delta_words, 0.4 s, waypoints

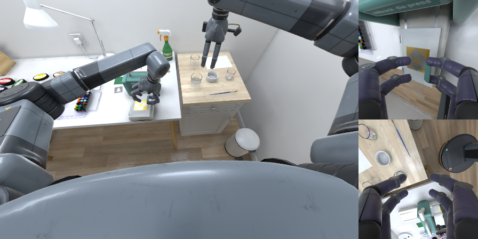R 150 382 549, 0 100 0, -27 0 -96, 54, tips 22 -37 176, 22 36 176, -22 36 176, -22 -37 176. L -213 572 448, -47 88 -2, 88 47 3, 30, tips 22 25 156, 22 -24 156, -22 -24 156, -22 25 156. Camera 1560, 0 88 48, 100 0 0

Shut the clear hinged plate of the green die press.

R right 0 open 1t500500500i500500500m500500500r500500500 L right 15 down 37 away 1 tipleft 4t500500499i500500500m500500500r500499500
